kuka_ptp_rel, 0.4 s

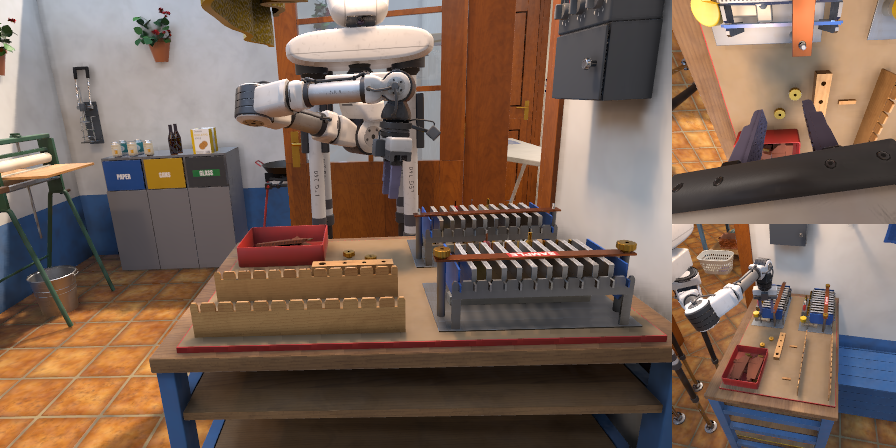R joints 54 106 -75 128 108 -97 -27, 595 58 171, 3 -10 -99, 98 21 1, 42. Torso joints 682. Base. Camera 1578 -3 391, -96 -6 -29, -5 100 -5

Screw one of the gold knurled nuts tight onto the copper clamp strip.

PTP_REL {A1 11.54, A2 -4.52, A3 -2.88, A4 4.96, A5 -7.27, A6 -0.42, A7 -11.52}
